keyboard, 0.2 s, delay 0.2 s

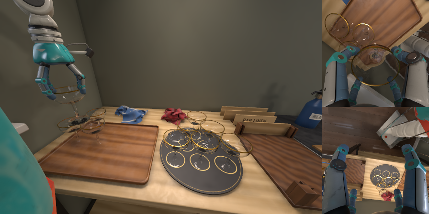R 282 -58 -20, 0 100 0, -74 0 67, 126, tips 0 -73 123, 72 0 123, 0 72 123, -72 0 123. L -294 94 328, 0 100 1, 100 0 -8, 86, tips 0 50 124, 48 0 124, 0 -49 124, -49 0 124. Head 42 25. Camera 381, 0 42 91, 100 0 0

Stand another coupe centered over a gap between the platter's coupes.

L> d46 w9 e1 x15 index 0 1 -1 middle -1 -1 0 ring 0 1 0
